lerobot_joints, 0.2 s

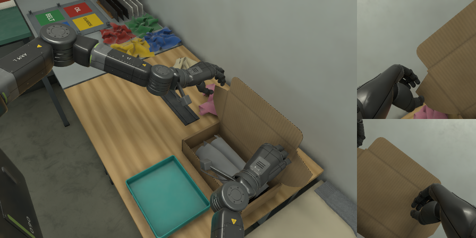R joints 49 34 -60 93 -14 -40 73, 651 -127 187, 70 12 -71, 70 12 71, 4, tips 15 37 125, 21 56 125, 4 56 125, -12 57 122, -27 59 110. L joints 86 38 -101 86 8 -43 92, 684 167 211, 57 -5 -82, -82 7 -58, 30, tips 15 -25 124, 21 -69 125, 4 -69 125, -13 -70 122, -28 -71 109. Torso joints 382. Base. Camera 204 -342 841, 36 55 -76, 84 -54 0
{"right_j1.pos": 49.2, "right_j2.pos": 34.2, "right_j3.pos": -60.0, "right_j4.pos": 92.8, "right_j5.pos": -14.4, "right_j6.pos": -40.1, "right_j7.pos": 72.7, "right_grip.pos": 4, "right_thumb_x.pos": 14.7, "right_thumb_y.pos": 37.4, "right_thumb_z.pos": 124.7, "right_index_x.pos": 21.0, "right_index_y.pos": 55.7, "right_index_z.pos": 124.9, "right_middle_x.pos": 3.7, "right_middle_y.pos": 56.3, "right_middle_z.pos": 125.0, "right_ring_x.pos": -12.4, "right_ring_y.pos": 57.0, "right_ring_z.pos": 121.6, "right_little_x.pos": -27.2, "right_little_y.pos": 59.0, "right_little_z.pos": 109.5, "left_j1.pos": 85.5, "left_j2.pos": 37.6, "left_j3.pos": -101.4, "left_j4.pos": 86.4, "left_j5.pos": 8.0, "left_j6.pos": -43.1, "left_j7.pos": 92.2, "left_grip.pos": 31, "left_thumb_x.pos": 14.6, "left_thumb_y.pos": -24.8, "left_thumb_z.pos": 124.2, "left_index_x.pos": 21.2, "left_index_y.pos": -69.2, "left_index_z.pos": 124.9, "left_middle_x.pos": 3.9, "left_middle_y.pos": -69.4, "left_middle_z.pos": 125.4, "left_ring_x.pos": -12.7, "left_ring_y.pos": -69.9, "left_ring_z.pos": 121.7, "left_little_x.pos": -27.9, "left_little_y.pos": -71.4, "left_little_z.pos": 109.4, "t1.pos": 381.6, "forward.pos": 0.0, "left.pos": 0.0, "turn_left.pos": 0.0}

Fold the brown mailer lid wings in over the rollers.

{"right_j1.pos": 49.7, "right_j2.pos": 33.3, "right_j3.pos": -60.0, "right_j4.pos": 91.2, "right_j5.pos": -14.3, "right_j6.pos": -39.4, "right_j7.pos": 72.5, "right_grip.pos": 4, "right_thumb_x.pos": 14.4, "right_thumb_y.pos": 36.6, "right_thumb_z.pos": 124.5, "right_index_x.pos": 21.0, "right_index_y.pos": 55.8, "right_index_z.pos": 124.9, "right_middle_x.pos": 3.7, "right_middle_y.pos": 57.0, "right_middle_z.pos": 125.0, "right_ring_x.pos": -12.4, "right_ring_y.pos": 57.3, "right_ring_z.pos": 121.6, "right_little_x.pos": -27.3, "right_little_y.pos": 58.9, "right_little_z.pos": 109.5, "left_j1.pos": 84.0, "left_j2.pos": 37.1, "left_j3.pos": -102.1, "left_j4.pos": 85.4, "left_j5.pos": 5.0, "left_j6.pos": -42.7, "left_j7.pos": 94.8, "left_grip.pos": 31, "left_thumb_x.pos": 14.7, "left_thumb_y.pos": -24.6, "left_thumb_z.pos": 124.3, "left_index_x.pos": 21.2, "left_index_y.pos": -69.3, "left_index_z.pos": 124.9, "left_middle_x.pos": 3.9, "left_middle_y.pos": -69.5, "left_middle_z.pos": 125.4, "left_ring_x.pos": -12.7, "left_ring_y.pos": -70.0, "left_ring_z.pos": 121.6, "left_little_x.pos": -27.9, "left_little_y.pos": -71.6, "left_little_z.pos": 109.4, "t1.pos": 381.7, "forward.pos": 0.0, "left.pos": 0.0, "turn_left.pos": 0.0}
